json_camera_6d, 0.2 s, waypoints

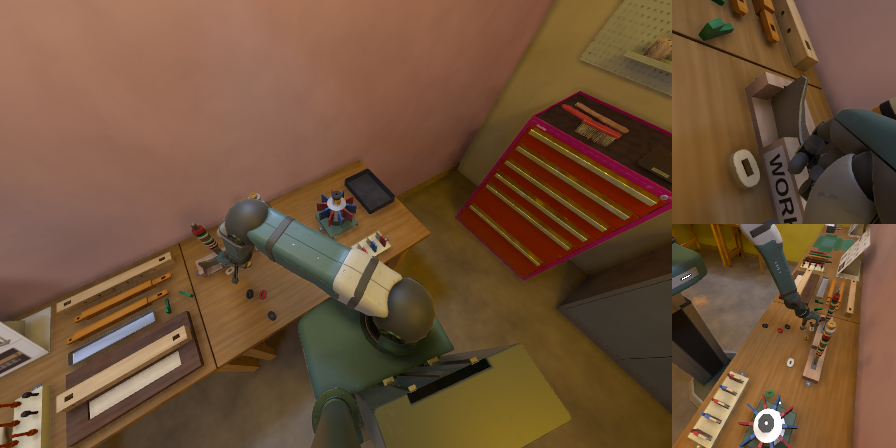R -424 170 992, 5 42 91, -95 -25 16, 28, tips 16 17 107, 16 77 108, 7 43 74. Base. Camera 978, 0 -54 -84
{"arm": {"position": [-0.424, 0.170, 0.992], "rotation": [-0.296, 0.874, -0.385, -0.954, -0.252, 0.163], "gripper": 0.028, "thumb": [0.016, 0.017, 0.107], "index": [0.016, 0.077, 0.108], "middle": [0.007, 0.043, 0.074]}, "base": [0.000, 0.000, 0.000]}

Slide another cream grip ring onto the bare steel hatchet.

{"arm": {"position": [-0.444, 0.200, 1.003], "rotation": [-0.146, 0.935, -0.322, -0.989, -0.127, 0.079], "gripper": 0.029, "thumb": [0.016, 0.016, 0.107], "index": [0.016, 0.077, 0.108], "middle": [0.007, 0.043, 0.073]}, "base": [0.000, 0.000, 0.000]}
